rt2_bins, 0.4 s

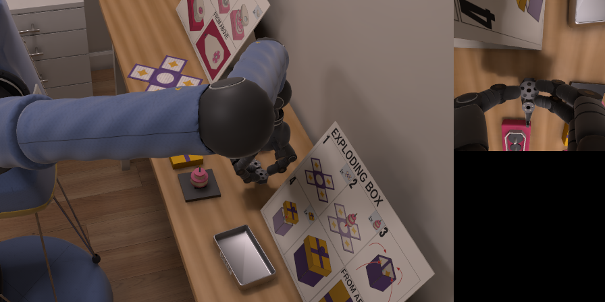R 664 -174 50, -1 0 -100, -100 -9 1, 22, tips 0 -26 158, 15 19 159, -15 19 160. Base. Camera 287 -1235 1239, 18 68 -71, 98 -20 6

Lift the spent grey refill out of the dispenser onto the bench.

0 128 127 104 128 128 128 242 128 128 128 128 128 128 128 128 128 128 128 128
